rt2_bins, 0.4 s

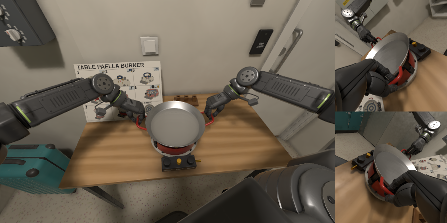R 382 -373 136, -2 1 -100, 35 94 1, 0, tips 13 37 104, 20 44 105, 4 41 105, -9 36 47, -18 35 43. L 492 -77 137, -3 2 -100, 35 94 1, 0, tips 12 -35 104, 19 -42 105, 3 -39 104, -8 -36 47, -18 -35 43. Base. Head -26 46. Camera 127 -38 557, 63 -30 -72, -44 -90 0

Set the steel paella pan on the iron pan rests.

0 128 128 127 128 128 128 255 127 117 132 129 133 130 128 133 131 128 128 128 128 128 128 128 128 127 128 128 128 255 128 140 132 129 124 130 128 124 130 128 128 128 128 128 128 128 128 128 128 128
